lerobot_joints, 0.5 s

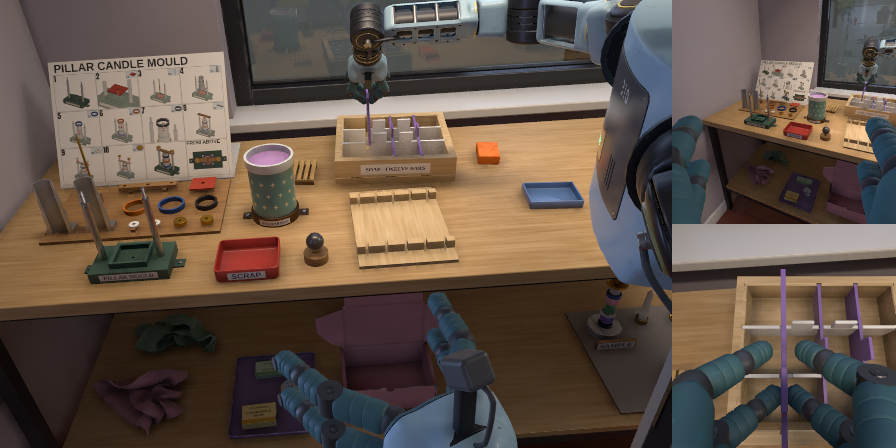R joints 73 62 -75 76 -132 87 -1, 554 -541 191, 15 -54 -83, -96 -28 1, 15, tips 19 -15 131, 19 16 131, -19 8 129, -19 -8 129. L joints -28 19 67 129 124 -86 36, 315 357 349, 70 -71 -8, -72 -70 -3, 112, tips 19 66 131, 19 -66 131, -19 -66 131, -19 66 131. Torso joints 741. Base. Camera 236 647 677, 27 -78 -57, -95 -30 -5
{"right_j1.pos": 73.0, "right_j2.pos": 62.1, "right_j3.pos": -75.4, "right_j4.pos": 76.5, "right_j5.pos": -131.9, "right_j6.pos": 86.8, "right_j7.pos": -0.9, "right_grip.pos": 13, "right_thumb_x.pos": 18.6, "right_thumb_y.pos": -15.4, "right_thumb_z.pos": 130.7, "right_index_x.pos": 18.6, "right_index_y.pos": 15.5, "right_index_z.pos": 130.8, "right_middle_x.pos": -18.6, "right_middle_y.pos": 8.0, "right_middle_z.pos": 129.1, "right_ring_x.pos": -18.6, "right_ring_y.pos": -7.8, "right_ring_z.pos": 129.1, "left_j1.pos": -27.8, "left_j2.pos": 18.8, "left_j3.pos": 67.2, "left_j4.pos": 129.4, "left_j5.pos": 123.7, "left_j6.pos": -85.7, "left_j7.pos": 35.6, "left_grip.pos": 100, "left_thumb_x.pos": 18.6, "left_thumb_y.pos": 66.1, "left_thumb_z.pos": 131.0, "left_index_x.pos": 18.6, "left_index_y.pos": -66.2, "left_index_z.pos": 131.0, "left_middle_x.pos": -18.6, "left_middle_y.pos": -66.2, "left_middle_z.pos": 131.0, "left_ring_x.pos": -18.6, "left_ring_y.pos": 66.1, "left_ring_z.pos": 131.0, "t1.pos": 740.6, "forward.pos": 0.0, "left.pos": 0.0, "turn_left.pos": 0.0}

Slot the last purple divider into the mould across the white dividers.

{"right_j1.pos": 71.7, "right_j2.pos": 58.5, "right_j3.pos": -75.7, "right_j4.pos": 63.5, "right_j5.pos": -133.0, "right_j6.pos": 78.8, "right_j7.pos": -6.0, "right_grip.pos": 13, "right_thumb_x.pos": 18.6, "right_thumb_y.pos": -15.1, "right_thumb_z.pos": 130.7, "right_index_x.pos": 18.6, "right_index_y.pos": 15.3, "right_index_z.pos": 130.7, "right_middle_x.pos": -18.6, "right_middle_y.pos": -7.6, "right_middle_z.pos": 121.4, "right_ring_x.pos": -18.6, "right_ring_y.pos": 7.7, "right_ring_z.pos": 121.4, "left_j1.pos": -27.8, "left_j2.pos": 18.7, "left_j3.pos": 67.2, "left_j4.pos": 129.3, "left_j5.pos": 123.8, "left_j6.pos": -85.8, "left_j7.pos": 35.5, "left_grip.pos": 100, "left_thumb_x.pos": 18.6, "left_thumb_y.pos": 66.1, "left_thumb_z.pos": 131.0, "left_index_x.pos": 18.6, "left_index_y.pos": -66.2, "left_index_z.pos": 131.0, "left_middle_x.pos": -18.6, "left_middle_y.pos": -66.2, "left_middle_z.pos": 131.0, "left_ring_x.pos": -18.6, "left_ring_y.pos": 66.2, "left_ring_z.pos": 131.0, "t1.pos": 740.6, "forward.pos": 0.0, "left.pos": 0.0, "turn_left.pos": 0.0}
